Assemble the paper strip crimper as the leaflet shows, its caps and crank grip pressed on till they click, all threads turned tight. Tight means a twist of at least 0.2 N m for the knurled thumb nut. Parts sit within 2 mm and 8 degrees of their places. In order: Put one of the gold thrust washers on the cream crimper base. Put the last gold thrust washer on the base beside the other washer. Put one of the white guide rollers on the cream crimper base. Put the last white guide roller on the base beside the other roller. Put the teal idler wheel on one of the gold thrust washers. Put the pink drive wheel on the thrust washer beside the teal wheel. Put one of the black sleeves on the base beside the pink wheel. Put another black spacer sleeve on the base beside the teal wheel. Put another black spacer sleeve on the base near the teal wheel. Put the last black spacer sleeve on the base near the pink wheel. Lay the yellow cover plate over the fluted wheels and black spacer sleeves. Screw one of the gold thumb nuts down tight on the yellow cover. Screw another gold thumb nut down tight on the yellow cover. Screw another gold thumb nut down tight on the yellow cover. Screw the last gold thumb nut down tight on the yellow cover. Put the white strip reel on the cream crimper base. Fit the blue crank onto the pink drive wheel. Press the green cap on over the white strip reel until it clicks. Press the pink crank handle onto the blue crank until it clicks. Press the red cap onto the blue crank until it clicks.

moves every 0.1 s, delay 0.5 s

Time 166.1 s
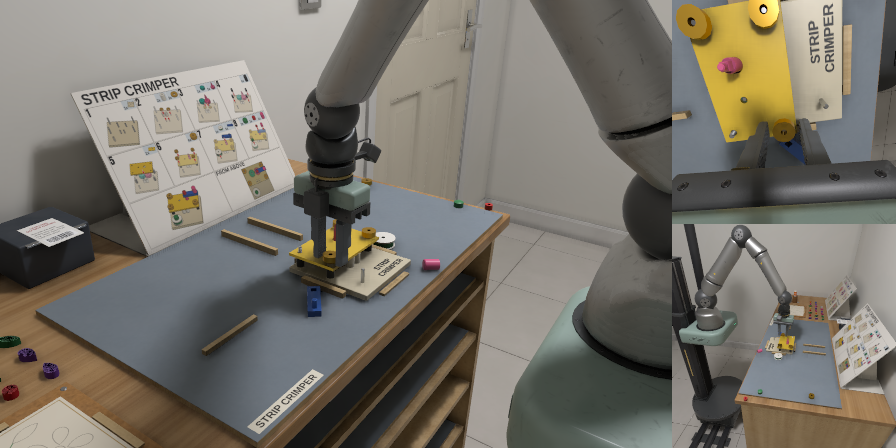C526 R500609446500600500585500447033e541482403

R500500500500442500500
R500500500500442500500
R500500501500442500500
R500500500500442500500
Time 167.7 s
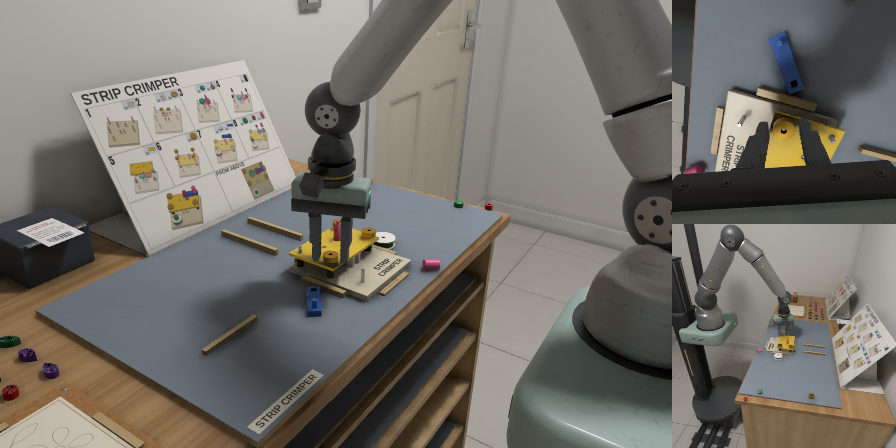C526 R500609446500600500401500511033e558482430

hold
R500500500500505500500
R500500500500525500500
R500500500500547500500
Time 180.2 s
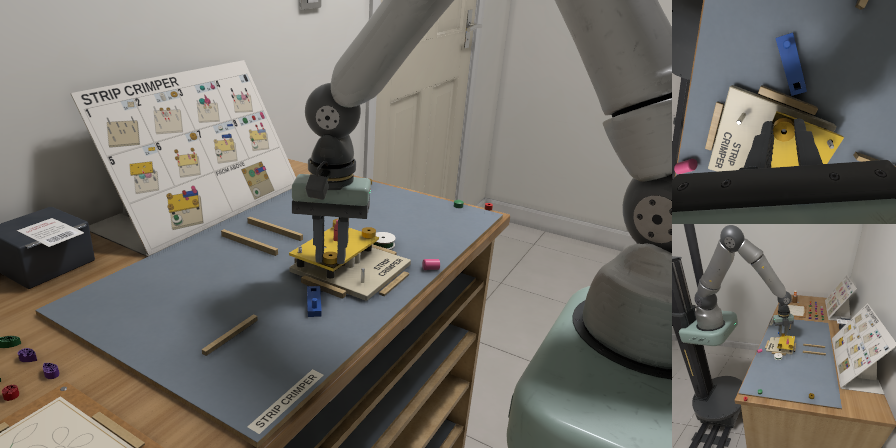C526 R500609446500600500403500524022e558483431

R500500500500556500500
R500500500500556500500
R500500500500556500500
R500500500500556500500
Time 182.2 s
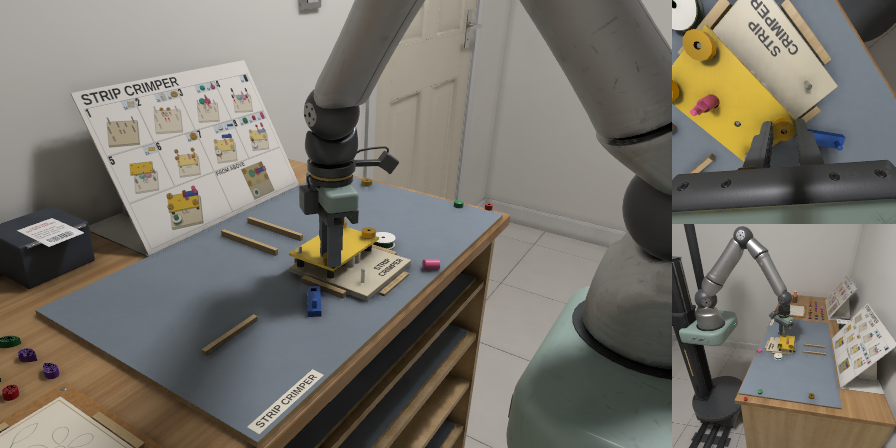C526 R500609446500600500533500406024e537484398

R500500500500500500509
hold
R500494500
R500486500
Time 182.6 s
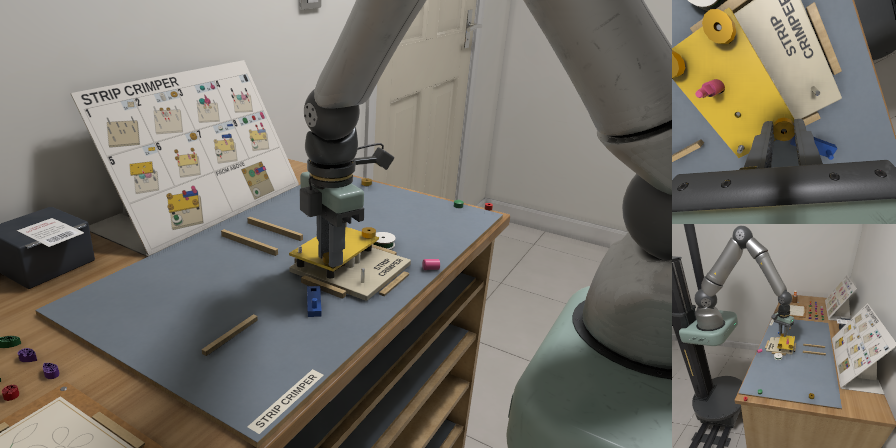C526 R500609446500600500552500414022e538483399

R501479506500494500500
R503475514500487500500
R506480528500480500500
R509490542500473500500
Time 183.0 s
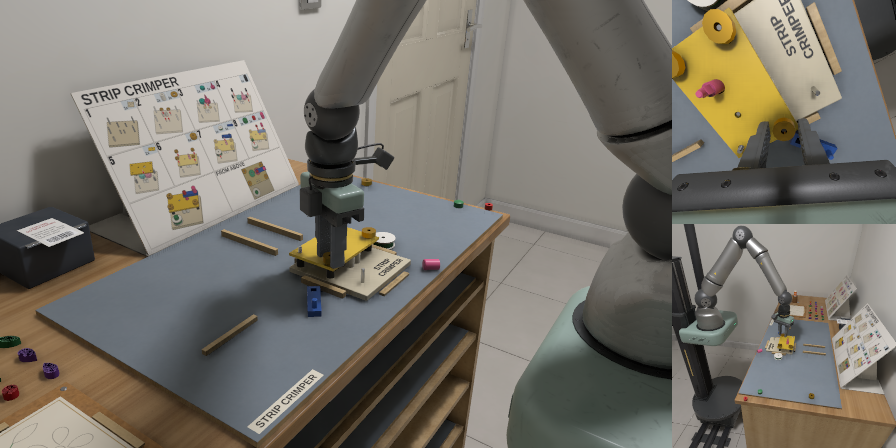C526 R500609446500600500552500414031e538483399

R509499550500470500500
R510504552500470500510
R510507552500470500500
R510508552500470500500
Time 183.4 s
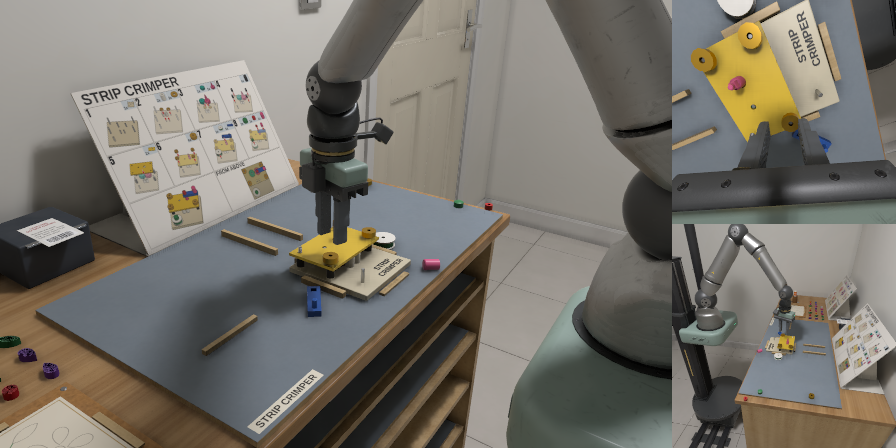C526 R501600450500600500563500422031e543480399

R510507551500470500500
R510507551500470500500
R510507551501470500500
R510507551501470500500
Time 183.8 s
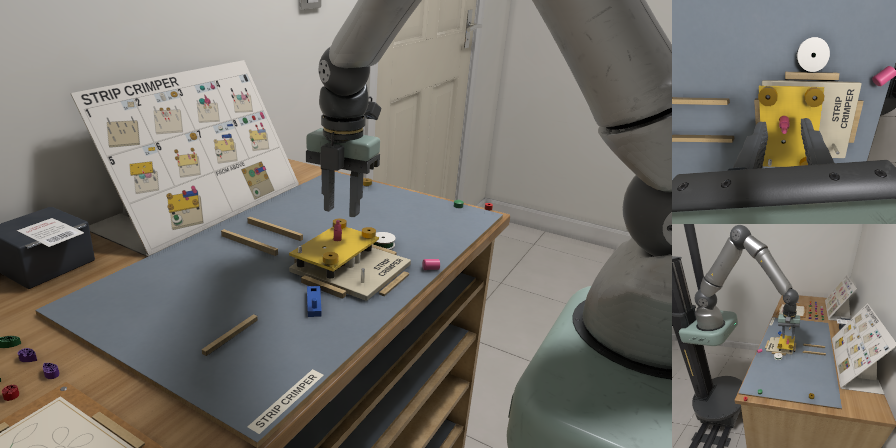C526 R504599469500600500588500452037e544482412

R510507551500469500500
R510507552500470501500
R510507551500470501500
R510507551501470500500
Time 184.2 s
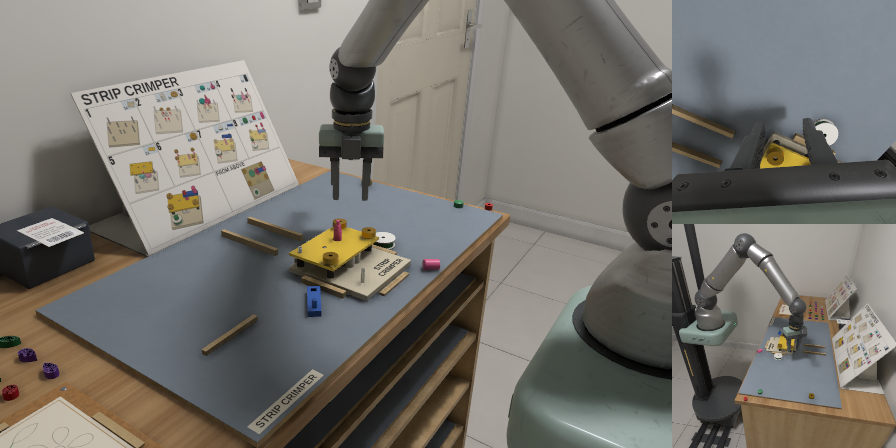C526 R508602492501600499600499496041e544490429

R509507551501470500500
R509507551500470500500
R510509549500471501500
R509510545501473501500
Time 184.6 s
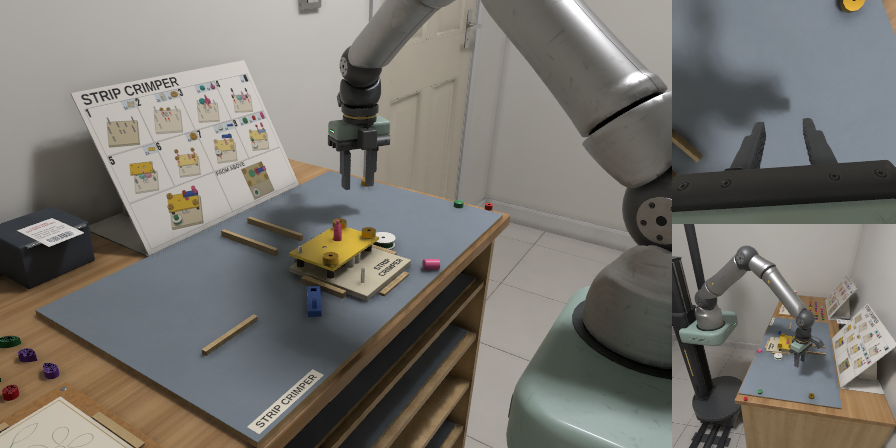C526 R513605515500600500591500541041e548500446

R506510533501480500500
R503510519501487500500
R501507508501493500500
hold
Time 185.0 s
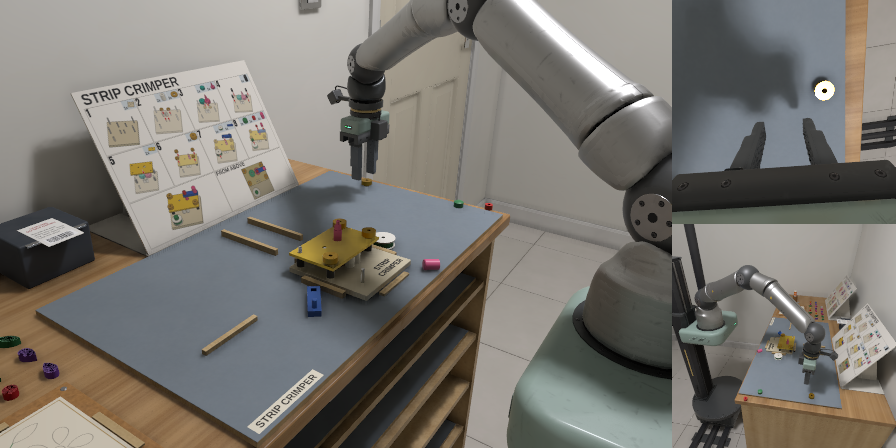C526 R517609540501600499558500581041e552516462

hold
hold
R499506500
R498511500499500501500
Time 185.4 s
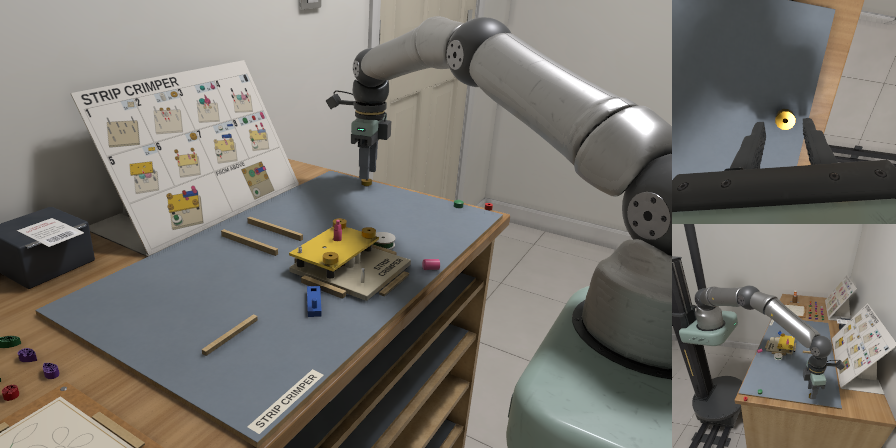C526 R520613552500600500534500594041e555534471

R498512500
R499509500500500500500
R499505500
R500502500500500500460
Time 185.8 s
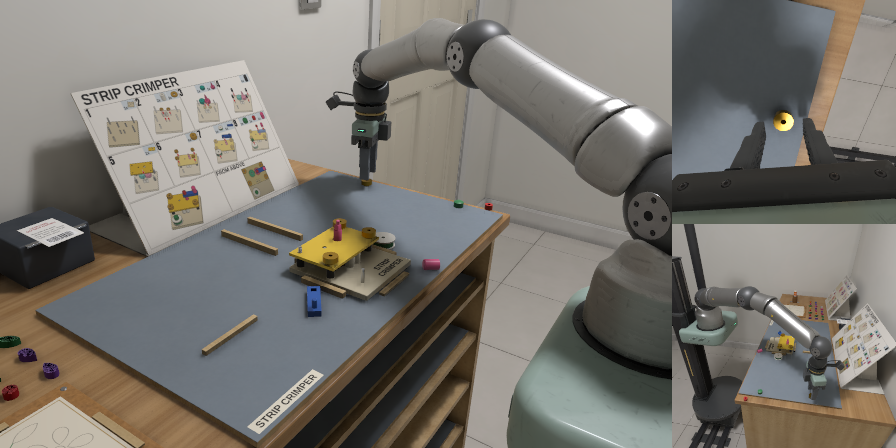C526 R520614552500600501533499594041e555535471

hold
hold
hold
R500498500
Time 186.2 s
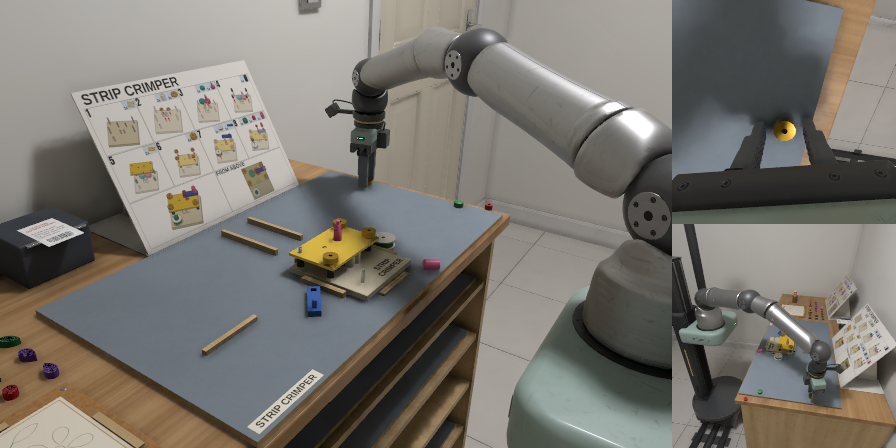C526 R519618552500600500533500594041e555538472

R499491498500495500500
R498484493500489500500
R493479479500481500500
R488480464500473500500
R485485455500468500500
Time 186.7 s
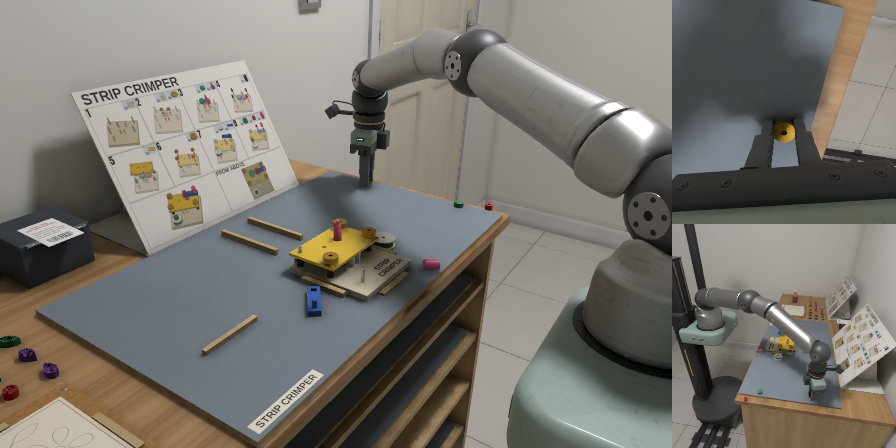C526 R519619552500600500533500594022e555538472

R485491452500467500500
R484494451500466500500
R483494450500466499500
R484495451499467499500
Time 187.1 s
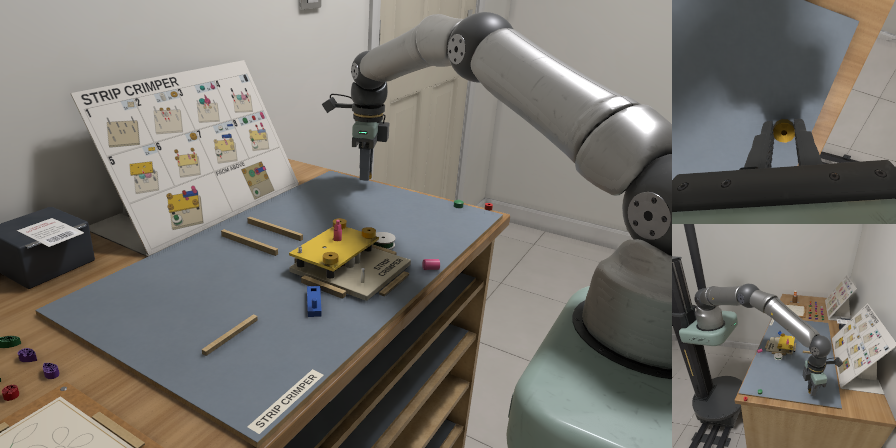C526 R518613548500600500517500599022e555529470

R484496451499467500500
R484496451499467500500
R483495451500466500500
R483495451500466500500
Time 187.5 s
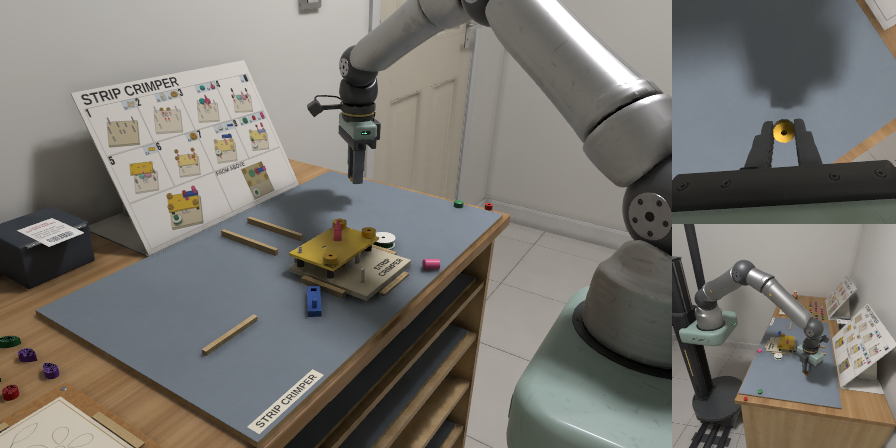C526 R512608530499600500474500596022e556509459

R484495451499467500500
R484496452499467500500
R484496451500467500500
R484496451500467500500
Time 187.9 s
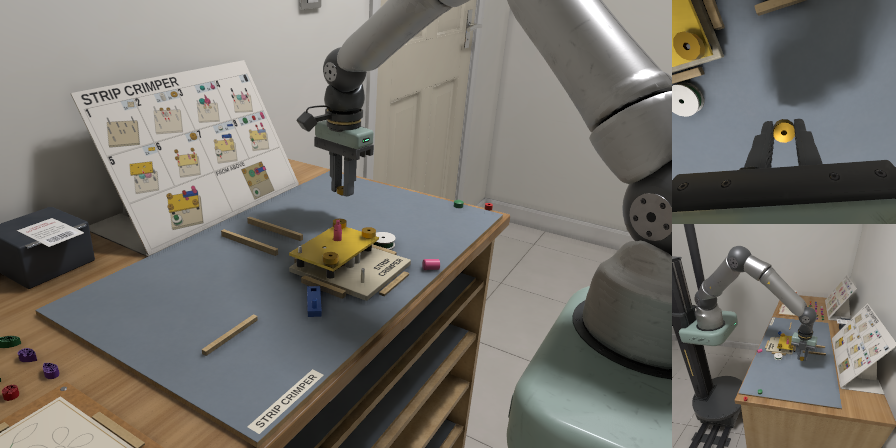C526 R504606505500600500425500566022e557499451

R484496452500467500500
R485498455499469500500
R486499459499472500500
R491503472500480500500
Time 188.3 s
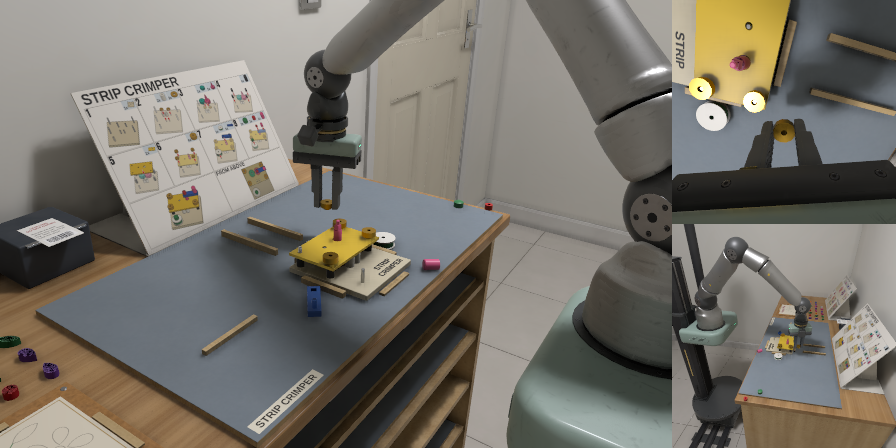C526 R497604484500600500402500520022e558492444

R496507485500488500500
R498505494
R499502499
R500500500500500500500
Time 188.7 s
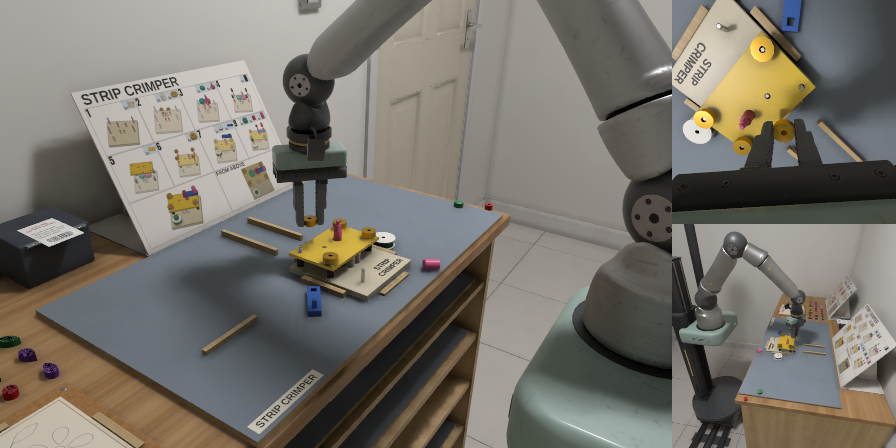C526 R490603463500600500405500470022e557488438

hold
hold
R500501500
R500502500
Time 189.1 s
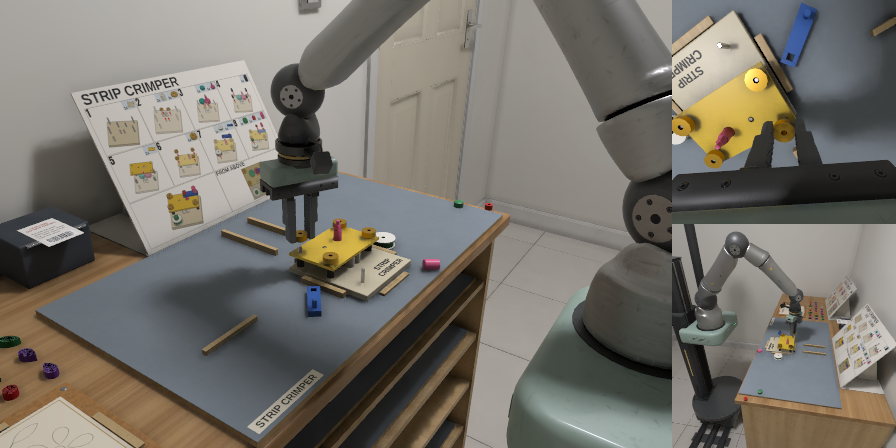C526 R488605454500600500413500451022e555488437

R500503500
R500503500
R500504500
R500504500
R500505500
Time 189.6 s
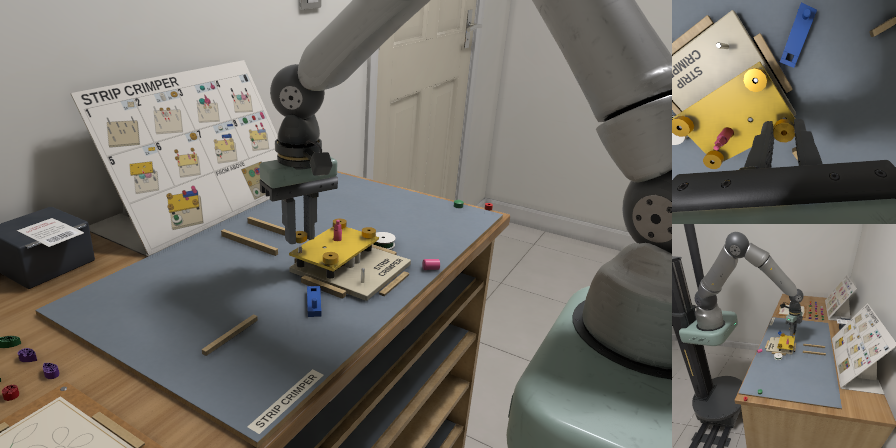C526 R488605454500600500413500451022e555488437

R500505500
R500505500
R500504500
hold
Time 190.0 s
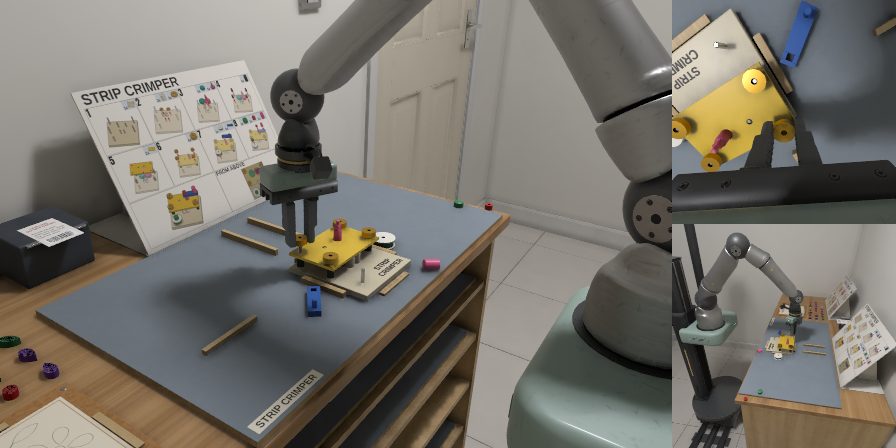C526 R488606454500600500413500451022e554489438

hold
R500501501500523500500
R500501501500547500500
R500501501500555500500
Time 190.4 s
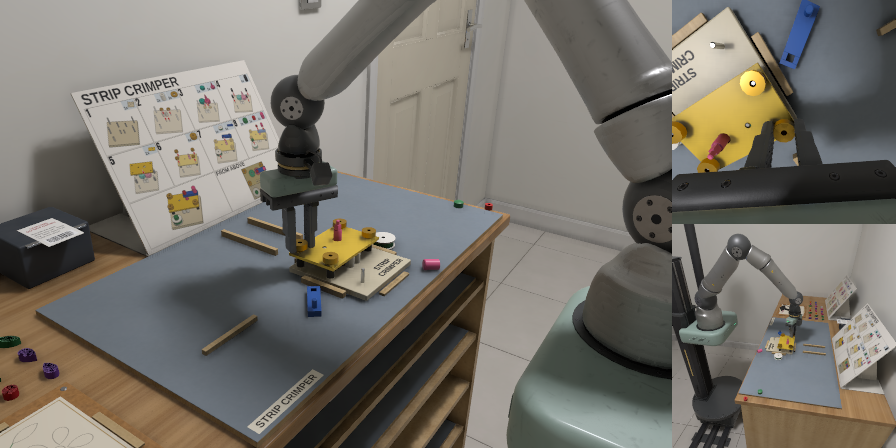C526 R488609454500600500413500451022e553490438

R500501501500556500500
R500501501500556500500
R501501501500556500500e487496480
R501501501500556500500
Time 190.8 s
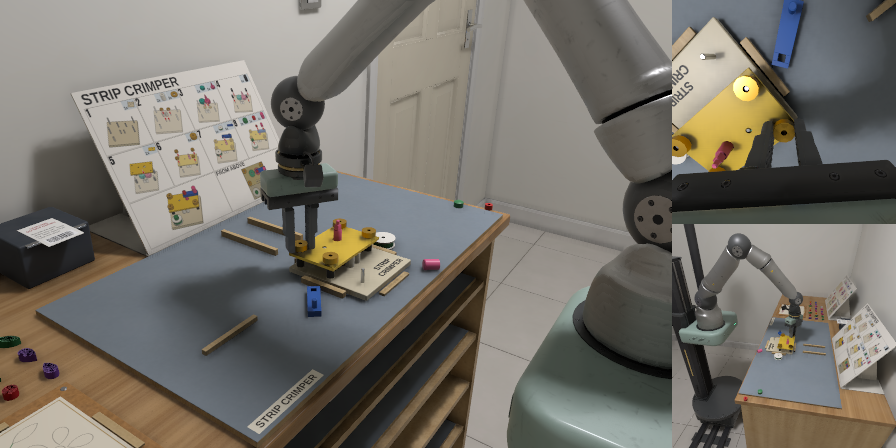C526 R488609454500600500407500463022e553489437

R501501500500556499500
R501501500500556499500
R502501500500556499500
R502501500500556499500
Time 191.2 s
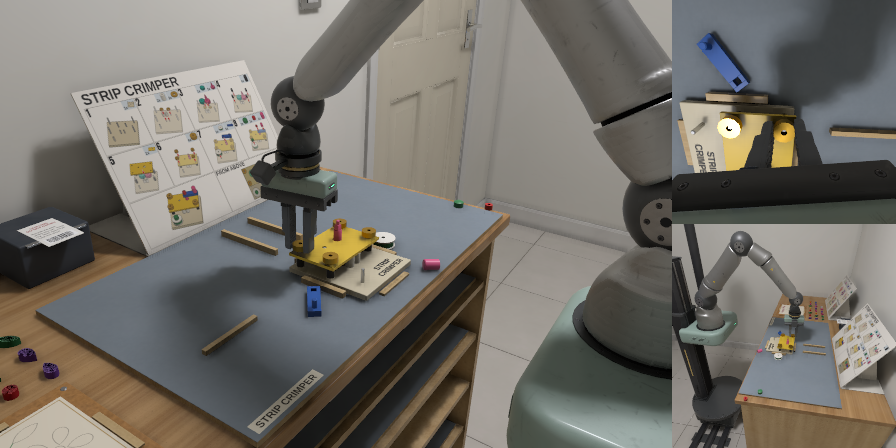C526 R487609454500600499416500554022e548488430

R502501500500556499500
R502501499500556499500
R502501499500556499500
R502501499499555499500
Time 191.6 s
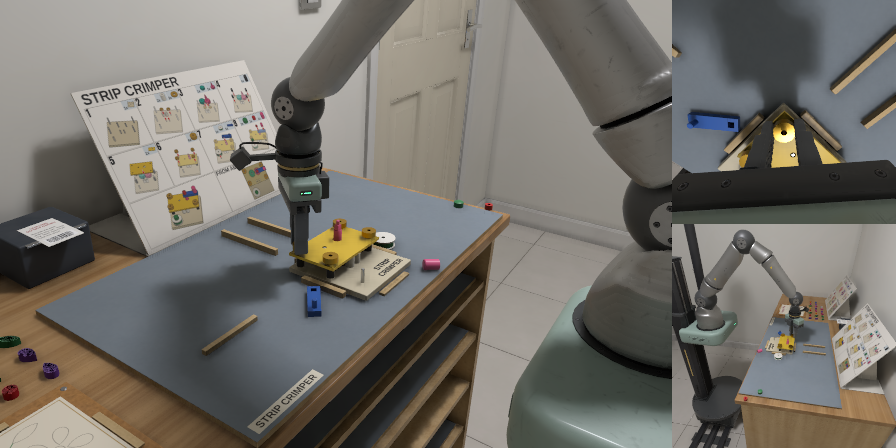C526 R487609454499600500485500599022e543486422

R501501499499555500500
R501501498500556500500
R501501498500556500500
R501502498499555500500
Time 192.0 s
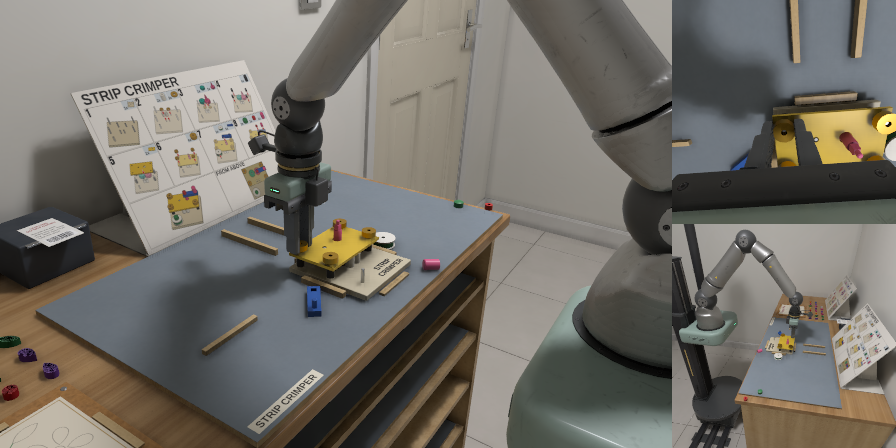C526 R487609455499600500565500576022e539487415

R500502498499556500500
R500502498500556500500
R500502498500555500500
R500502499499556500500
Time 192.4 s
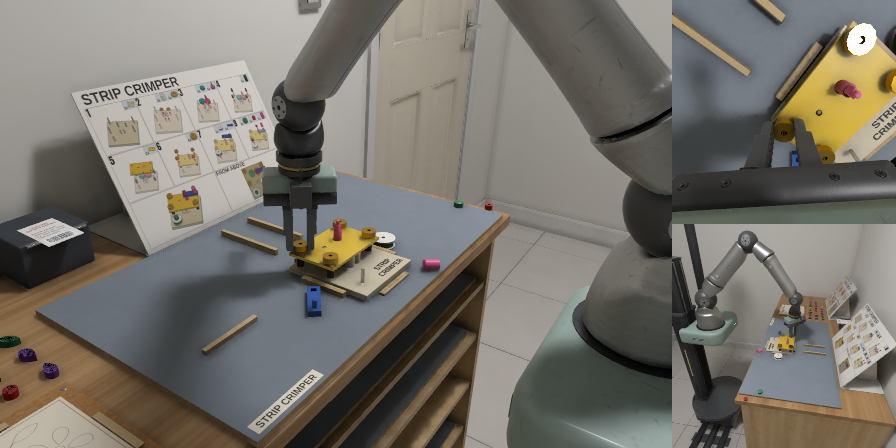C526 R488609455500600501600500501022e535488409

R499502499500552500511
R499502499500532500500
hold
R500500500500501500500
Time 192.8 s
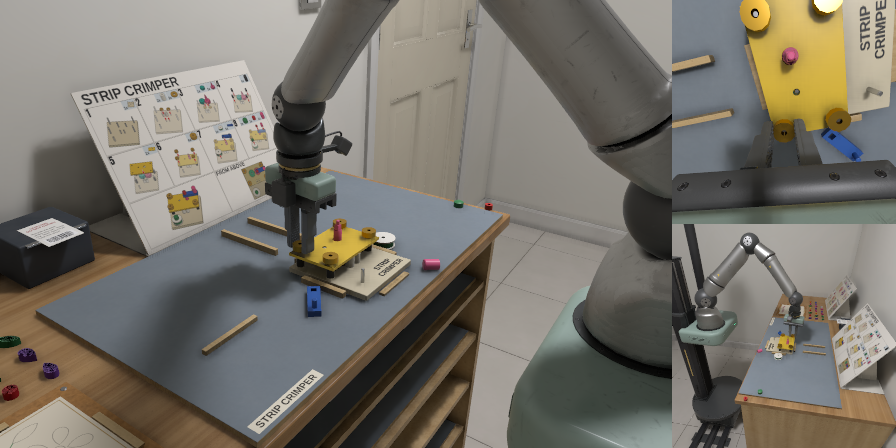C526 R488609455500600501567500426022e530490401

R500499500500496500500
R500500500500475500500
R500500500500453500500
R500500500500443500500
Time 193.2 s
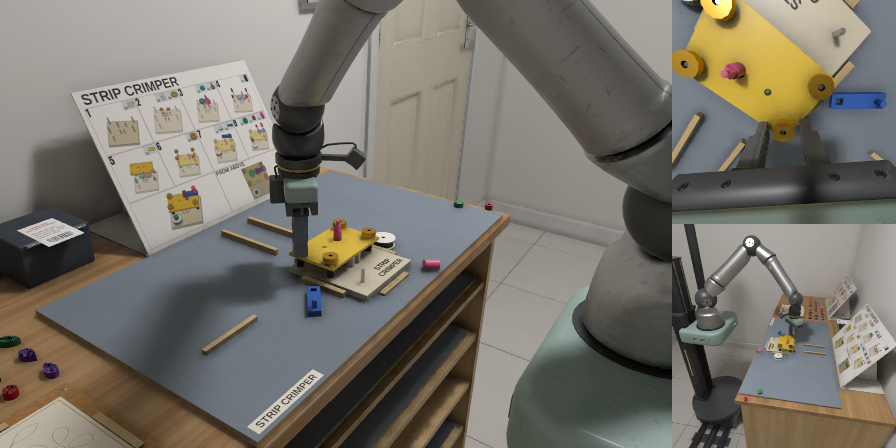C526 R488609454500600500513500401033e526493395

R500500500500442500500
R501500500500442500500
R500499500500441500500
R500500500500441500500
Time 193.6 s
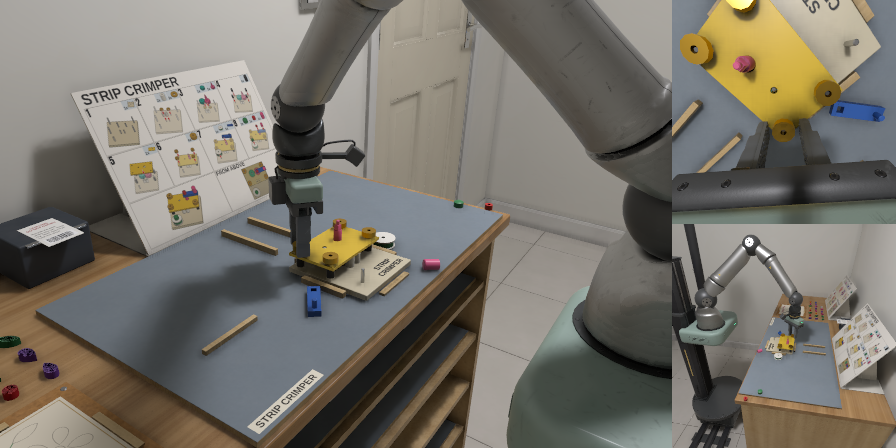C526 R488609454500600500528500404033e527492397

R499500500500442500500
R500500500500442500500e509498514
R500500500500442500500
R500500500500442499500
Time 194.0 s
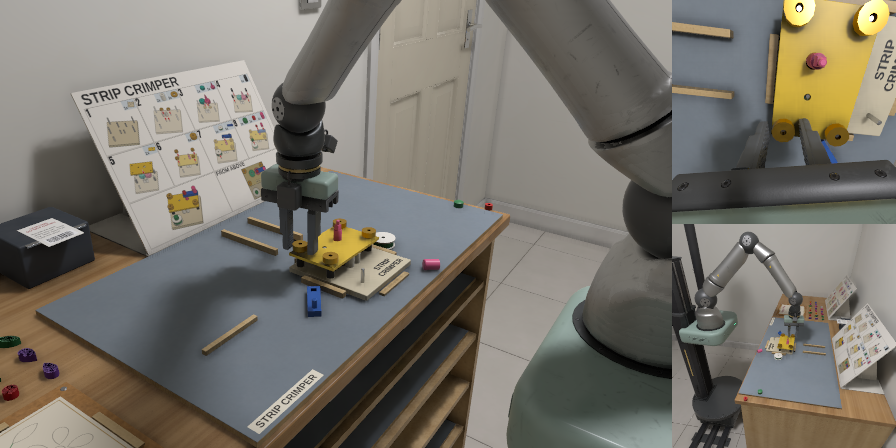C526 R488609454500600500596500471033e532489405

R500499500500441499500
R500500500499442500500
R501500500499442500500
R500500500500442500500
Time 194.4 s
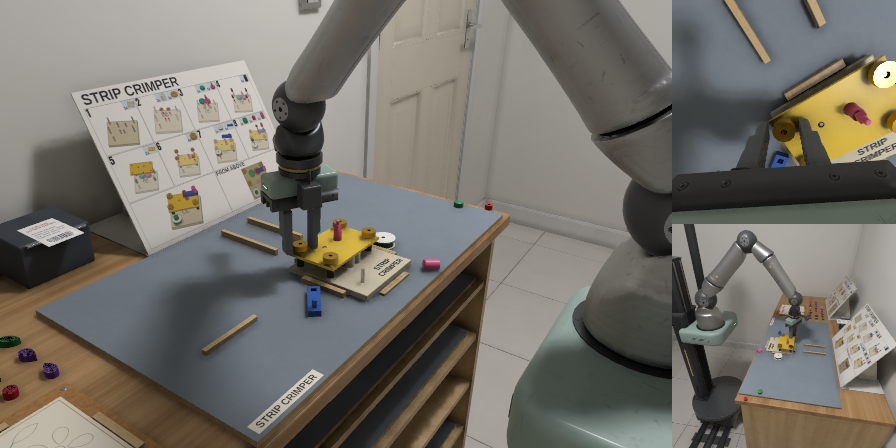C526 R488609454499600500588500547033e537487412

R500500500500442500500
R500500500500442500500
R500500500500442500500
R500500500500442500500
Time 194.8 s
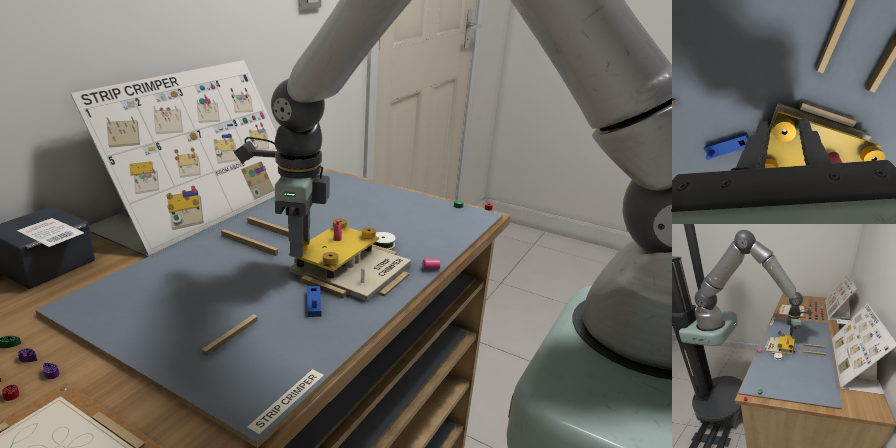C526 R488609454500600500507500600033e541487419

R500500500500442500500
R500500500500441500500
R500501500499441500500
R500500500499442500500
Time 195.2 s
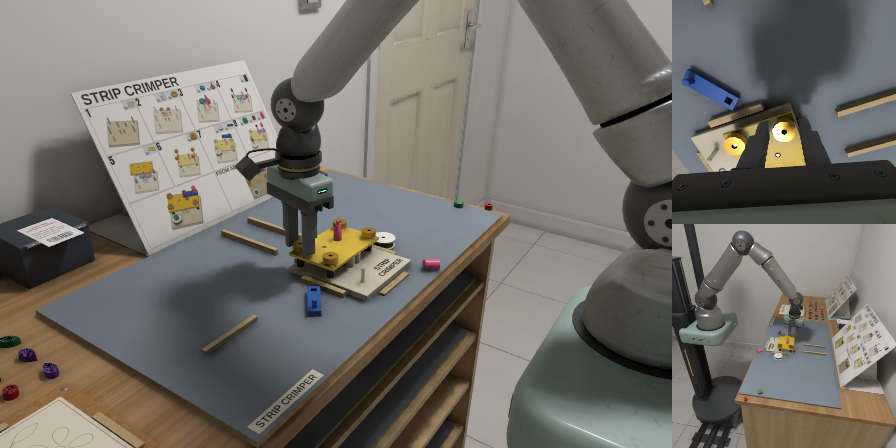C526 R488609454500600500427500568033e546487426

R500500500500446500467
R500500500500467501500
R500500500500489501500
hold
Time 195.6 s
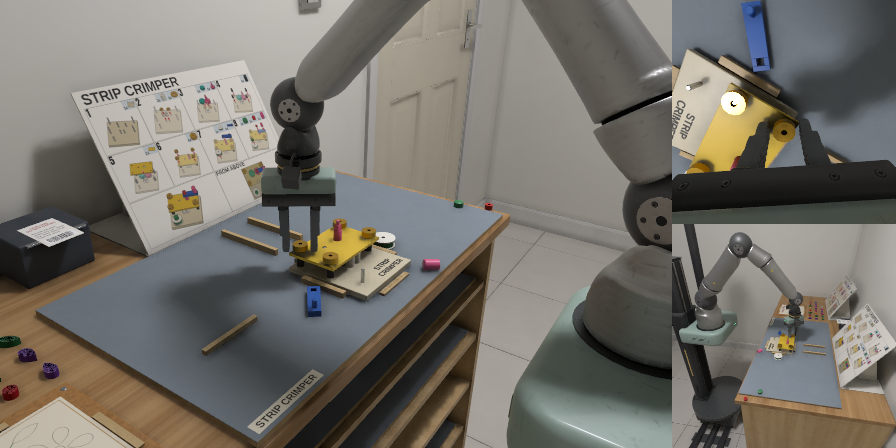C526 R488609454501600500401501485033e550489434

R500500500500504500500
R500501500500525500500
R500501500500547500500
R500501500500557500500
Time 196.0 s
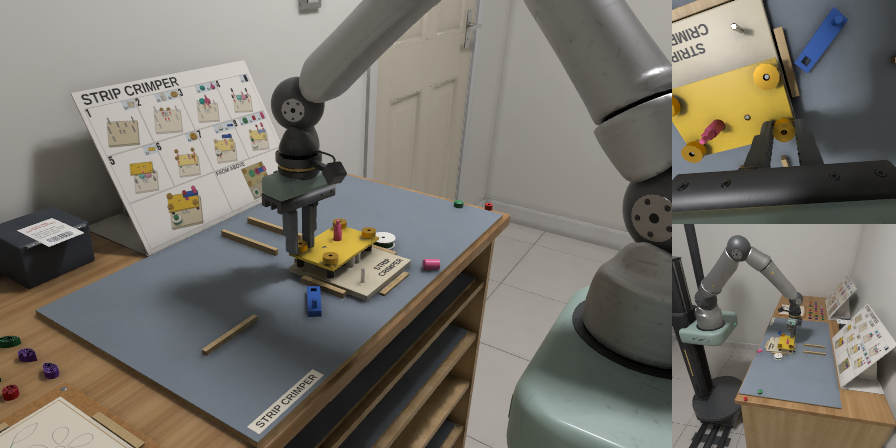C526 R488609454500600500429500430024e555491441

R500501500500559500500
R500501500500558500500e487495480
R500501500500558500500
R501501500500559500500
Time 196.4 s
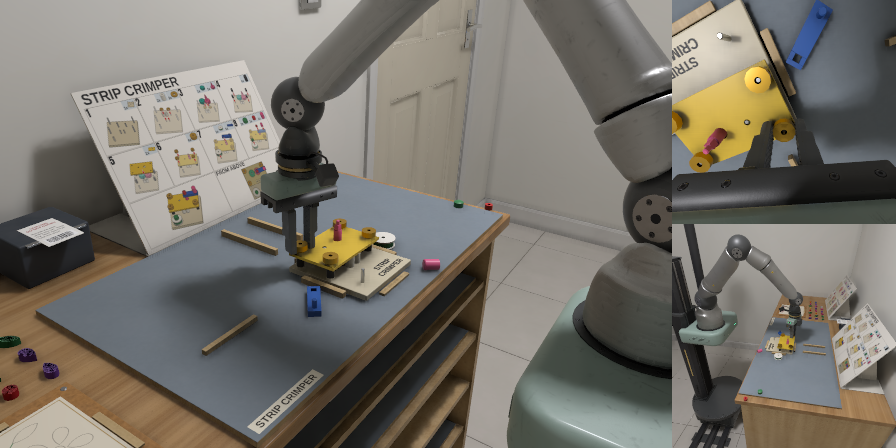C526 R488609454500600500413500450024e554490439

R501501500500559500500
R501501500500558500500
R501501500500558500500
R501501500500558499500
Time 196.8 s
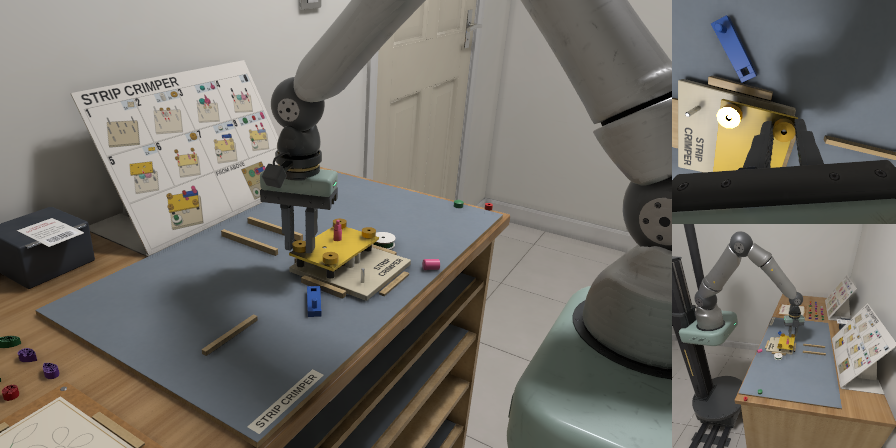C526 R488609454500600500407500536024e549488431

R501501499500559499500
R501501499500559499500
R501501499500558500500
R501501499500558500500
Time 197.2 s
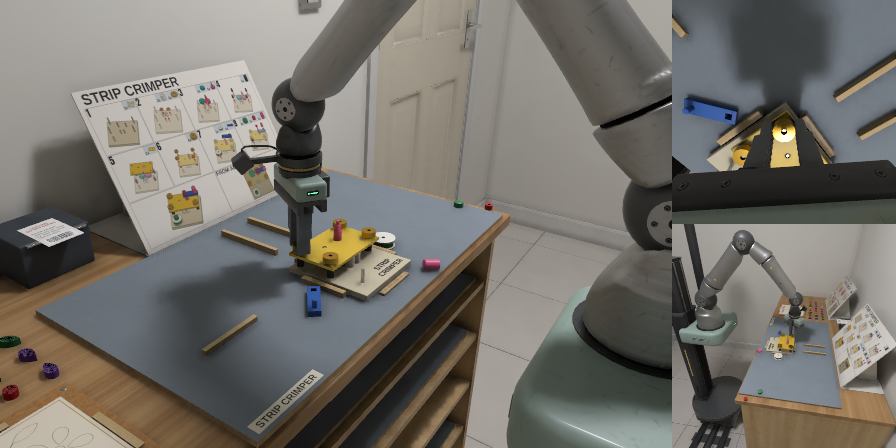C526 R487609454499600500470500595024e544487424

R501501499499558500500
R501501499499558500500
R501501499499558500500
R500501499500559500500
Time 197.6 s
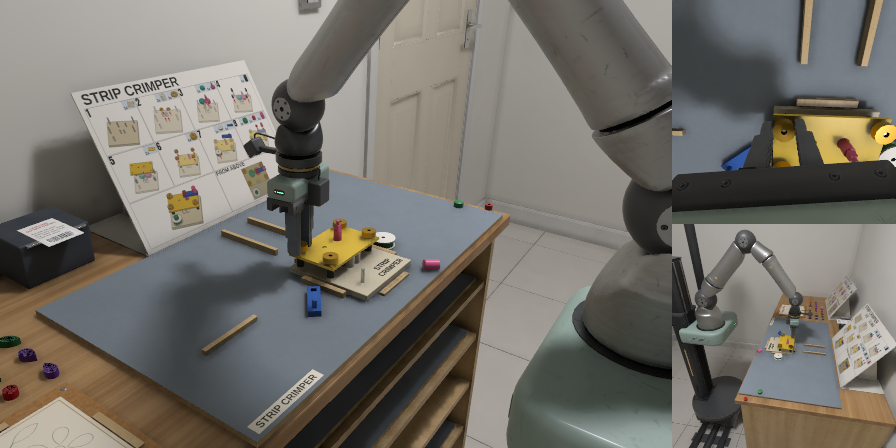C526 R487609454499600500556500583024e540487417

R500501499500558500500
R500501499500558500500
R500501499500558500500
R500501499500558500500e486510480
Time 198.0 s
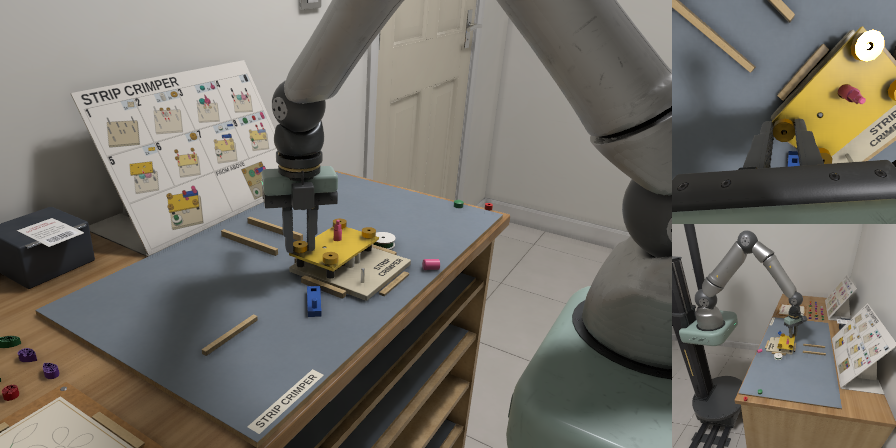C526 R488609454499600500600501509024e535488410

R500501499500554500510
R500501499500534500509
hold
R500500501500501500500
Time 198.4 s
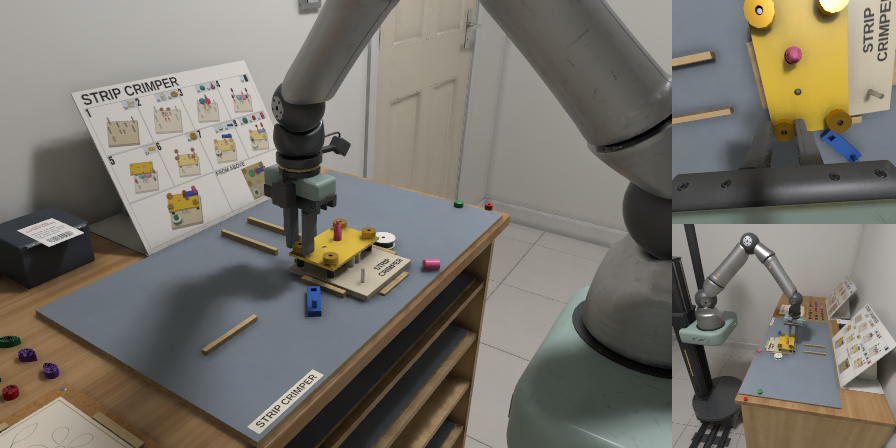C526 R488609454500600500576501436024e530490402

hold
hold
hold
R500500500500475500500
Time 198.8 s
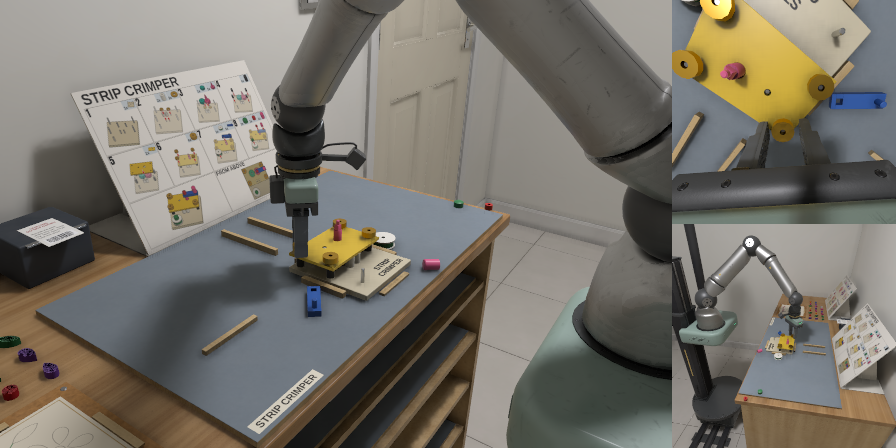C526 R488609454500600500512500401033e526493395

R500500500500450500500
R501500500500442500500
R500500500500442500500
R500500500500442500500
R500499500500442500500
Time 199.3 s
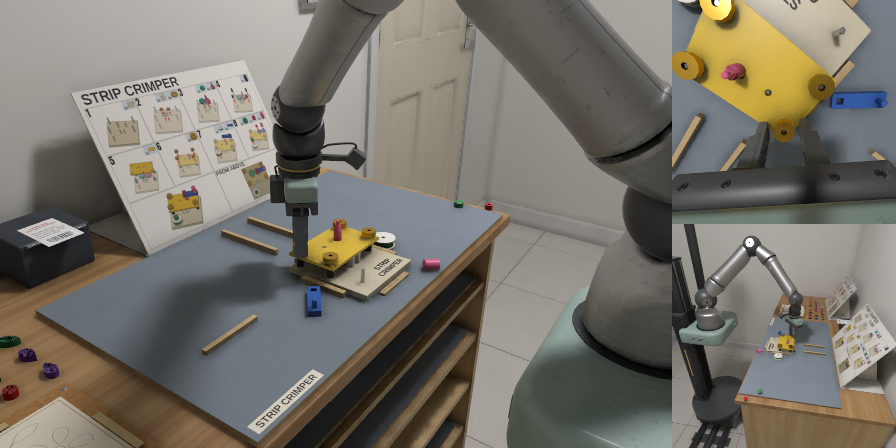C526 R488609454500600500513500401033e526493395

R500500500500442500500
R500500500500442500500
R500500500500442500500
R500500500500441499500
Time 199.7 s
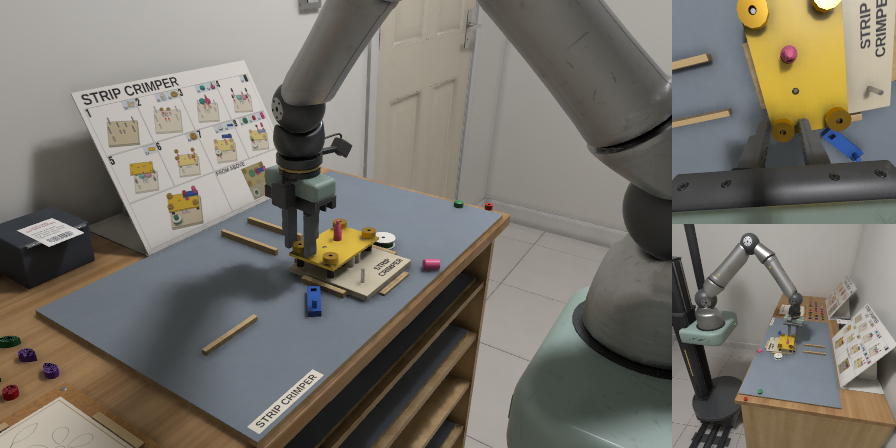C526 R488610454500600500581500441033e531490402

R500500500500441499500
R500500500499442500500
R500500500499442500500
R500500500500442500500
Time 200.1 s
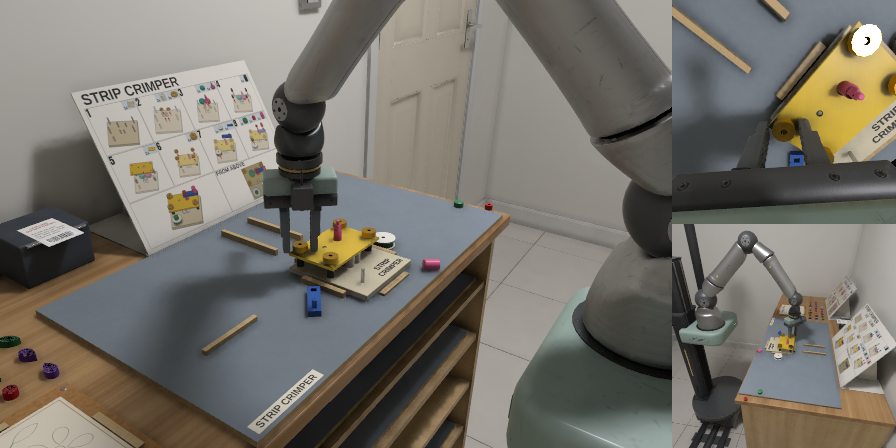C526 R488609454499600500596500526033e536488410

R500500500500442500500
R500500500500442500500e509500513
R500500500500442500500
R500500499500442500500
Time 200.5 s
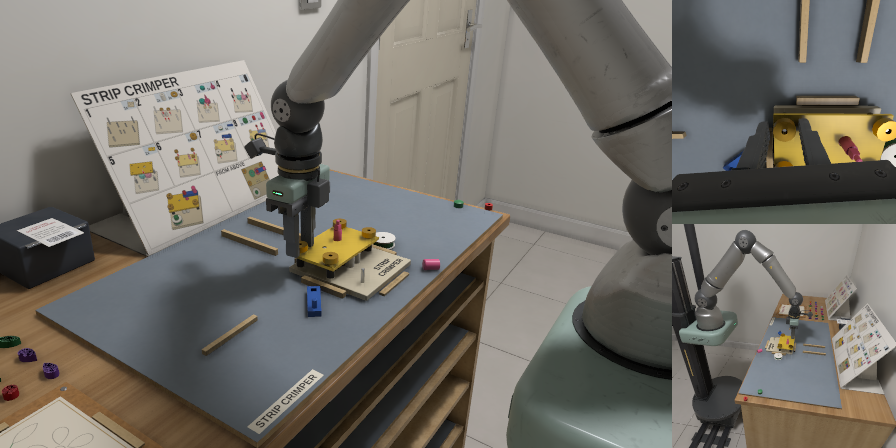C526 R488609454500600500549500587033e540487418

R501500500500442500500
R500500500500442500500
R500500500499441500500
R500501500499441500500
